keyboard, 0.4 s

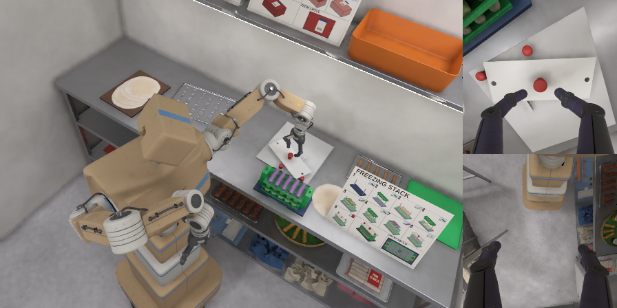R -9 1172 501, 0 100 0, 72 0 70, 126, tips 0 -74 146, 0 74 147. L 433 1329 1108, 0 100 0, -49 0 87, 45, tips 0 33 146, 0 -29 147. Base. Camera 1414, 7 78 62, 100 -9 0

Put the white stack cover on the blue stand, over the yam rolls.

L> f2 index 0 -2 0
